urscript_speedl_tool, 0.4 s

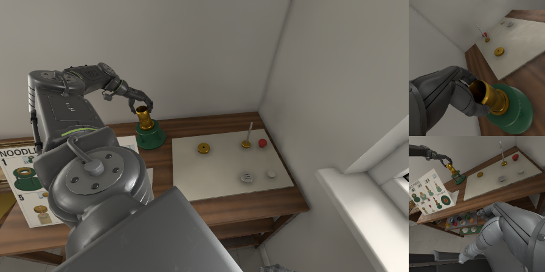R 137 486 -5, -89 42 -16, 2 39 92, 81, tips 13 -10 103, 18 89 104, 3 89 105, -11 90 102, -24 88 86. L -278 494 608, 0 100 0, -97 0 -26, 50, tips 13 -8 104, 20 -71 105, 4 -71 106, -11 -63 102, -23 -66 92. Base. Head 50 47. Camera 1501, 0 74 68, 100 0 0

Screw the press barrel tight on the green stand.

speedl(in_tool([0.000, -0.002, 0.001, 0.00, 0.00, 0.00]), a=5) # right
rq_move(0) # right
set_thumb([0.000, 0.000, 0.000]) # right
set_index([0.000, 0.000, 0.000]) # right
set_middle([0.000, 0.000, 0.000]) # right
set_ring([0.000, 0.000, 0.000]) # right
set_little([0.000, 0.000, 0.000]) # right
speedl(in_tool([0.001, 0.003, 0.000, -0.03, -0.01, -1.75]), a=5) # left
rq_move(63) # left
set_thumb([0.000, 0.013, 0.000]) # left
set_index([-0.002, -0.013, 0.000]) # left
set_middle([0.000, -0.009, 0.000]) # left
set_ring([0.000, -0.026, 0.000]) # left
set_little([0.000, -0.019, 0.000]) # left
set_base([0.000, 0.000, 0.000])
set_head([0.00, 0.00])
